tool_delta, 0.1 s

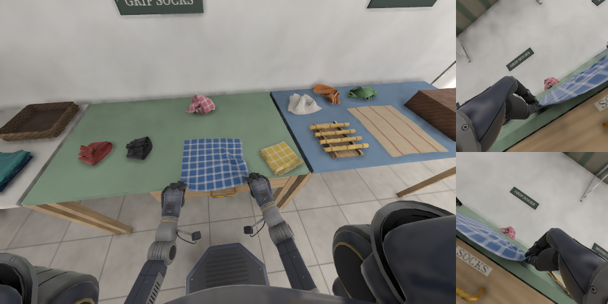R 86 593 313, -28 56 78, -19 -83 53, 0, tips 14 43 124, 21 50 126, 2 48 125, -13 47 122, -28 49 110. L -187 594 280, 1 56 83, -1 83 -56, 0, tips 16 -40 125, 22 -49 125, 8 -50 127, -13 -47 122, -28 -49 109. Base. Camera 1424, 0 79 62, 100 0 0

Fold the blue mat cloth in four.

R500521486t505533483i498480491m503491495r500501500l500501500 L500478486500500500501t504465482i497519490m497511494r500499500l500500500 B500500500
